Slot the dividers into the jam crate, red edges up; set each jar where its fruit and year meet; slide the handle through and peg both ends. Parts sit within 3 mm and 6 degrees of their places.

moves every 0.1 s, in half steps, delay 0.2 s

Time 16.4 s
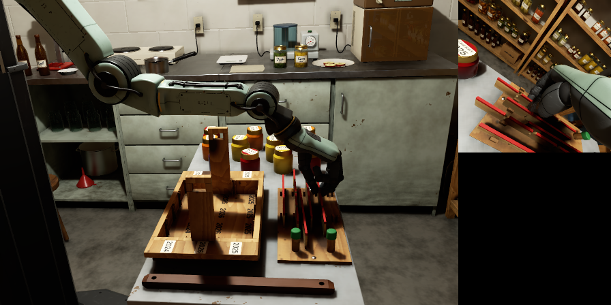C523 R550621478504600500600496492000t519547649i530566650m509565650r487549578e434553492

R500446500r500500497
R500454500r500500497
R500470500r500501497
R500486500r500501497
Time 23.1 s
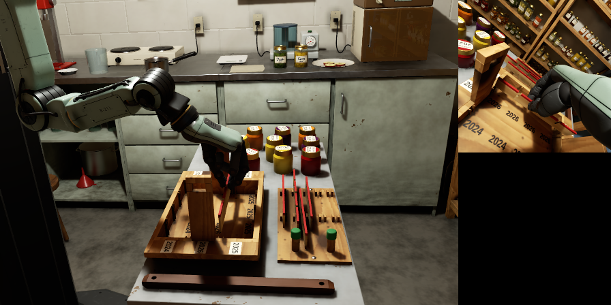C523 R496608466506600498600493496000t519547649i531565650m507564650r486551567e385570499

R499512497
R499512497
R499510502
R500506504
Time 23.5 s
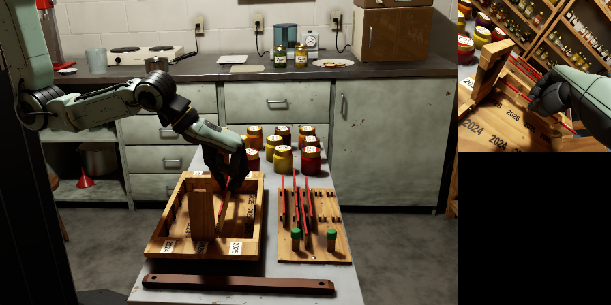C523 R496610467507600496600493496000t519547649i531565650m507564650r486551567e384570500

R502504505
R500506500504500500500
R499508497510500498500
R499508497509500500500
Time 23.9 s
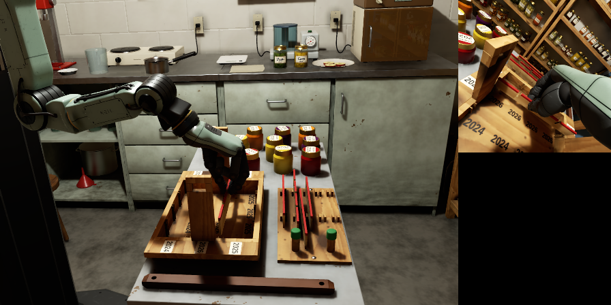C523 R496612467507600496600493496000t519547649i531565650m507564650r486551567e384570500

R501508498
R500506500500500500500
hold
hold
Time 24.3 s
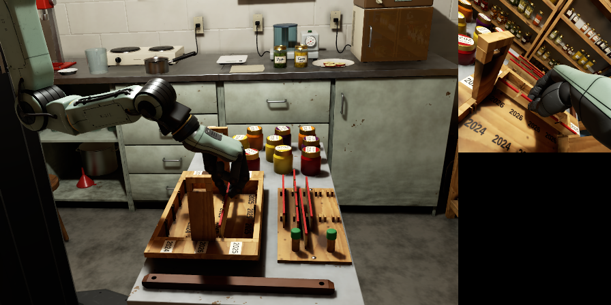C523 R496614467507600502600493496000t519547649i531565650m507564650r486551567e384570499

hold
hold
R500508500
R500516500
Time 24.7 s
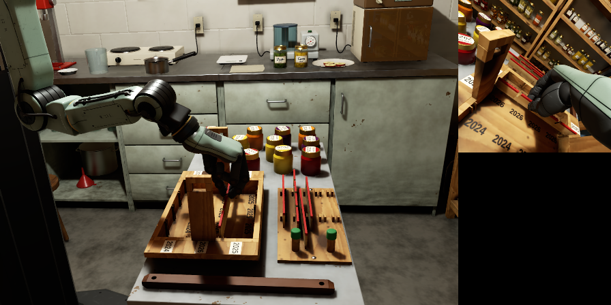C523 R496614467507600501600493496000t519547649i531565650m507564650r486551567e384570499

R500522500
R500526500
R500524500
R500514500t502518493i498491496m500490494
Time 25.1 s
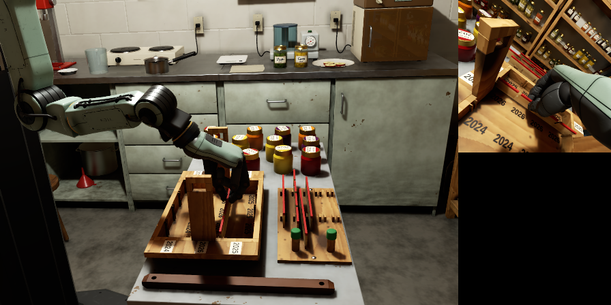C523 R496619467507600501600493496000t519547649i531565650m507564650r486551567e384570499

R500506500t500506498i499497499m500496498
Rt500499500i500501500m500501500
hold
Ri500501500m500501500
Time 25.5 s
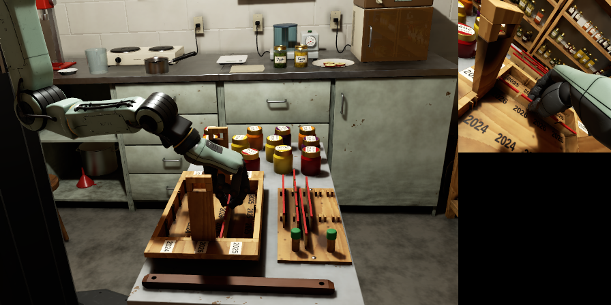C523 R496621467507600501600493496000t519547649i531566650m507565650r486551567e384570499

Rt500499500i500501500
Rt500497500i500503500m500503500
R500500500t500493500i500506500m500507500r500499504
Rt500495500i500505500m500506500r500497507
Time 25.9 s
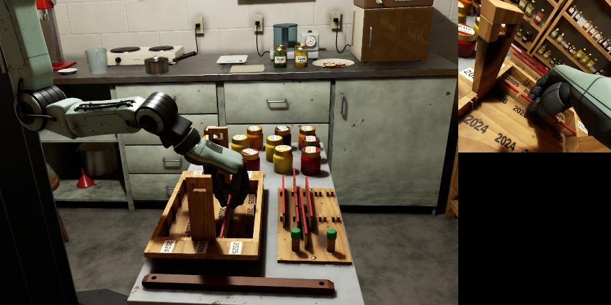C523 R496621467507600501600493496003t519545649i531568650m507566650r486551567e384570499

Ri500502500m501503500r500498509
Rr500499507
Rm501500500r500500505
Rr500500503
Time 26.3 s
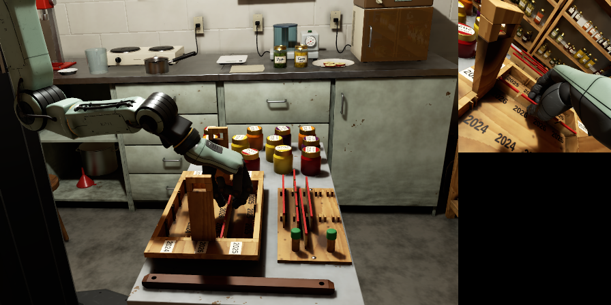C523 R496621467507600501600493496014t519539649i531573650m508572650r487549575e384570499

hold
Rr500500501
hold
hold
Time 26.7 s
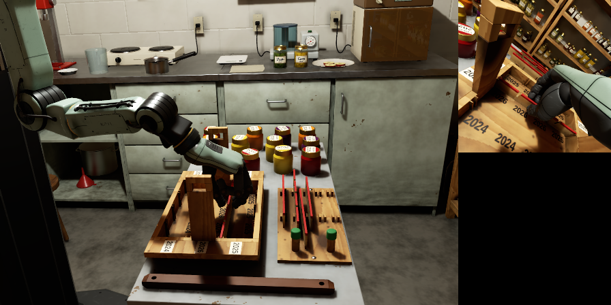C523 R496621467507600501600493496014t519539649i531572650m508572650r487549579e384570499

hold
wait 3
R500488500t500501500
R502472501i500499500m500499500
R514460508
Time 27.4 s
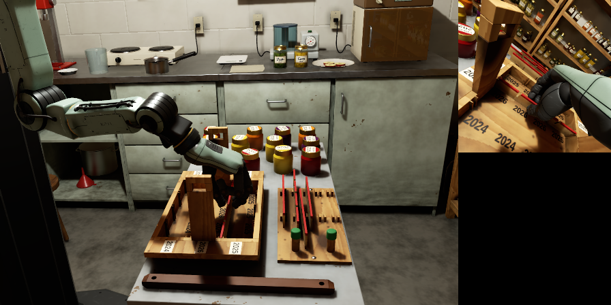C523 R496620467507600501600493496014t519539649i531572650m508572650r487549579e384570499

R533458515
R559472525499502502500
R581490535
R594500541499504502500
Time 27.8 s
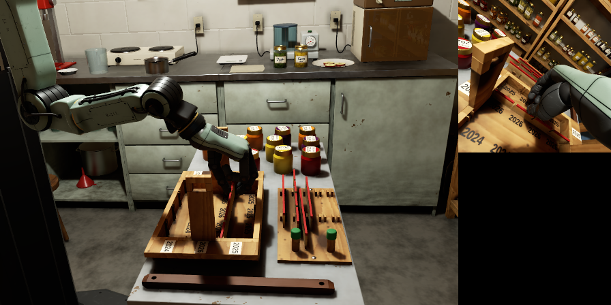C523 R503612470507600501600494495012t519540649i531571650m508571650r487549579e390569498

R595500542499504502500
R591498542
R586500539500502500500
R570506531500504500500
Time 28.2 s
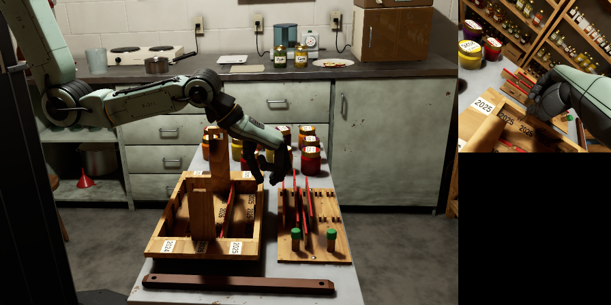C523 R521612478505600500600495493012t519540649i531571650m508571650r487549579e403567496

R553512524
R529516513
R512516504
R502510501
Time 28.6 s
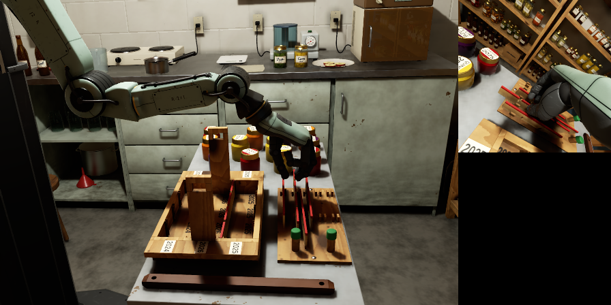C523 R536614484504600500600496491012t519540649i531571650m508571650r487549579e418562496

hold
R498502499
hold
hold
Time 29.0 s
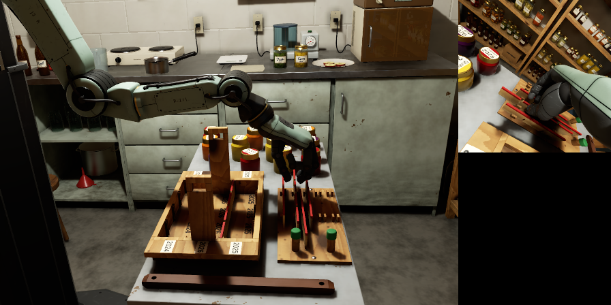C523 R536615485505600500600495491012t519540649i531571650m508571650r487549579e418562496

hold
R500506500
R500514500
R500520500
R500522500t500503500i500498500m500498500
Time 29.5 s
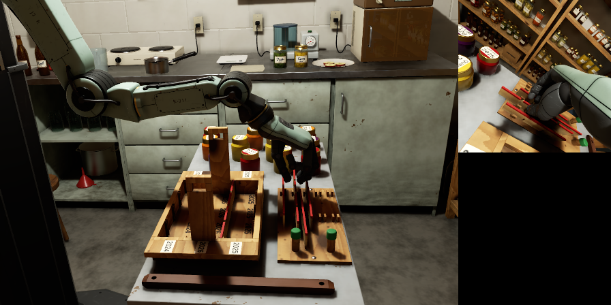C523 R536617485504600500600496491012t519540649i531571650m508571650r487549579e418562496

R498518499t500506500i500495500m500495500
R500512500t500506500i500495500m500495500
Rt500506500i500494500m500495500
R500506500499500502500i500494500m500498500
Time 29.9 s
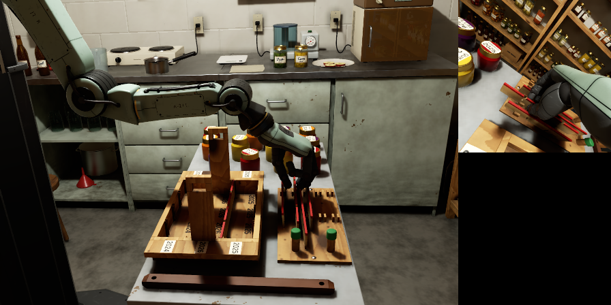C523 R536620484505600500600495491007t519543649i531569650m508569650r487549579e418562496

Rt501510496i499496498m500497498r500500499
R502508501t502519492i498493496m499493496r500500496
Rt503527488i497489494m499490494
R498506499m499490495r500500496
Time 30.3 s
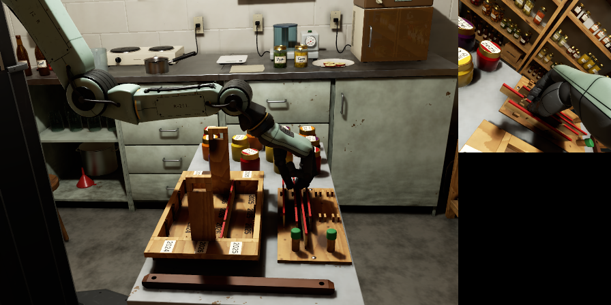C523 R536621484505600499599495491000t519546649i531565650m508565649r487549579e418562496

R498496499t503524490r500500497
R497482501r500500497
R500460500r500501497
R500446500
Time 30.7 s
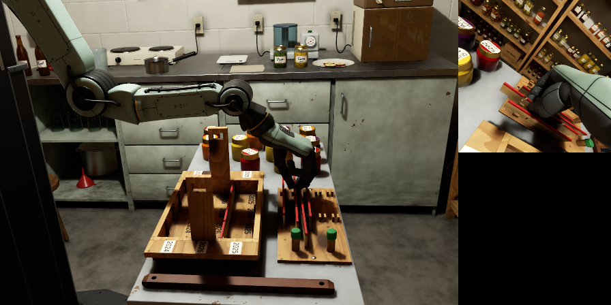C523 R536620484505600499600495491000t519548648i531565649m508565649r487549574e418562496

R500452500r500501497
R500470500
R502486501r500501497
hold
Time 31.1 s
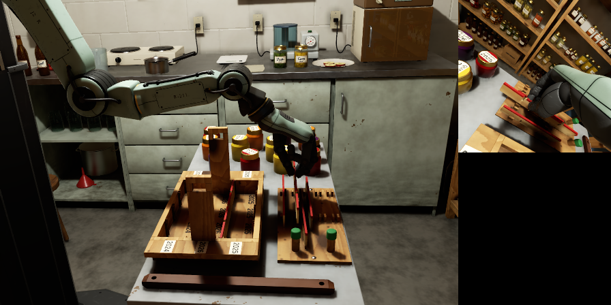C523 R536610484505600499600495491000t519548648i531565649m508565649r487550570e419561496

R500500500
Rr500501499
hold
hold
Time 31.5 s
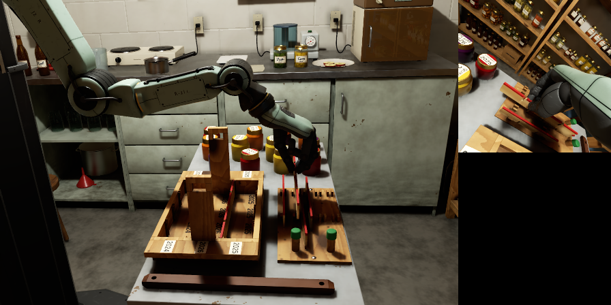C523 R536609485504600499600496491000t519548648i531565649m508565649r486551568e419561496

hold
hold
hold
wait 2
R493498492500506500500
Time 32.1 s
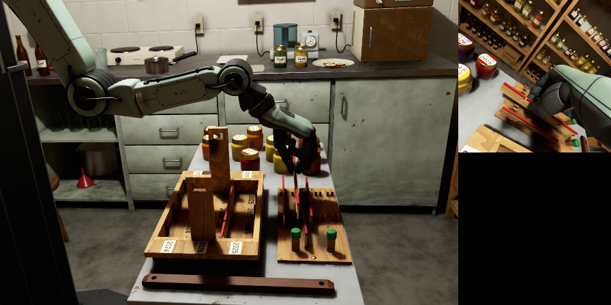C523 R536609484504600499600496491000t519548648i531565649m508565649r486552567e419561496

R486496484498514499500
R475494475498522499500
R468490467497530501500
R463490462497534501500
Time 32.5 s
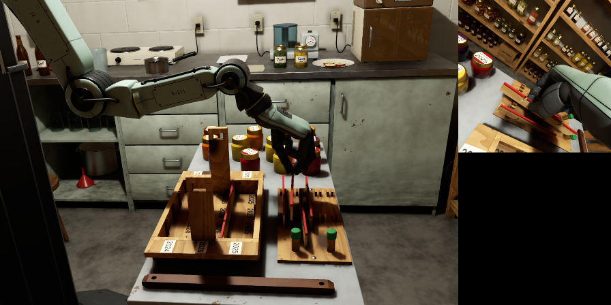C523 R533608481505600499598495481000t519548648i531565649m508565649r486552567e416563496

R461490463497534501500
R452492463498532504500
R443492467498532504500
R426492474497528501500
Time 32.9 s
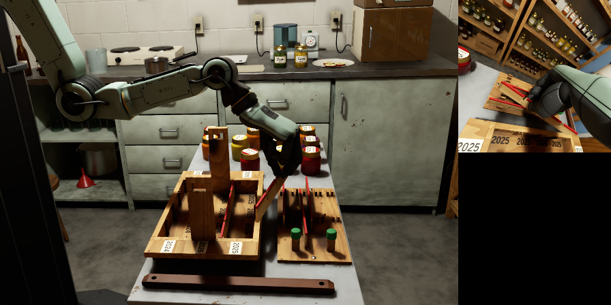C523 R524606473503600496590496457000t519548648i531565649m508565649r486552567e409565497

R410494481497522501500
R401498495
R402498504499498502500
R413500506499484502500
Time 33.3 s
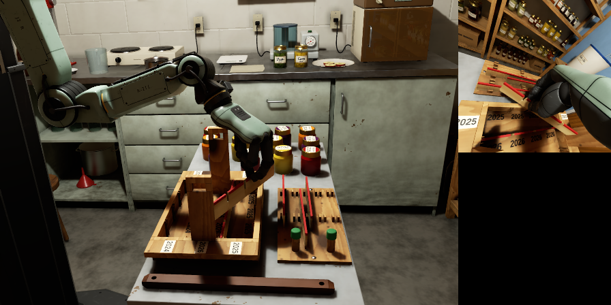C523 R505605469502600495582495443000t519548648i531565649m508565649r486552567e394569499

R428502502499474502500
R442502498501468503500
R453502500501466503500
R460502499499466502500
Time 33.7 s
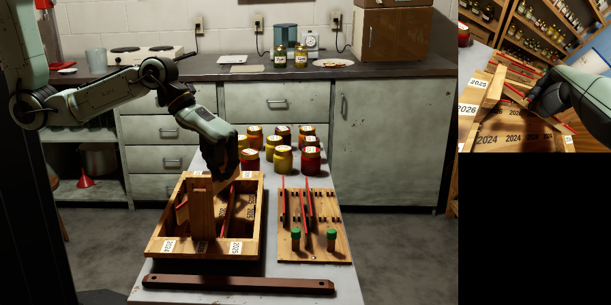C523 R490605469503600495589495455000t519548648i531565649m508565649r486552567e380570502

R463502501499466502500
R471506507497470501500
R481512515495474502500
R493512517495484502500
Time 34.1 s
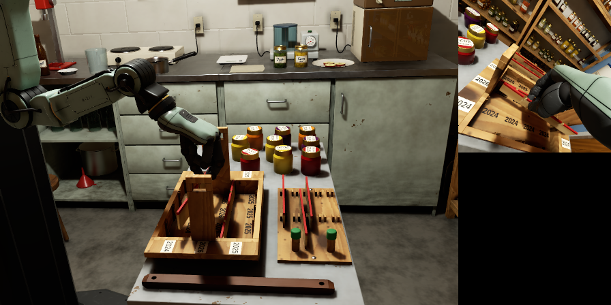C523 R481605470503600495598496480000t519548648i531565649m508565649r486552567e372570505

R501510514495492502500
R502506508
hold
hold
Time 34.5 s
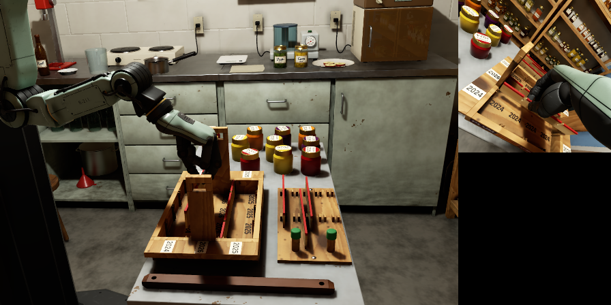C523 R480608473503600491600496491000t519548648i531565649m508565649r486552567e369569506

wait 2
R500502500
R498504499
R497506501503500499500
R499508502
R500510500500500500500
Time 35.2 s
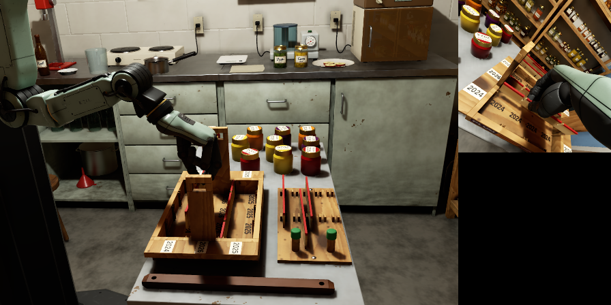C523 R480608473503600491600496491000t519548648i531565649m508565649r486552567e369569506

R500510500
R500510500
R502510501
R501506503
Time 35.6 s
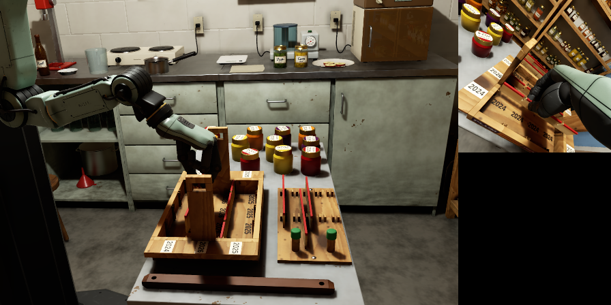C523 R480610473503600492600496491000t519548648i531565649m508565649r486552567e368569506

R500502504
R499506502507500499500
R499508497512500499500
R500508496507500499500
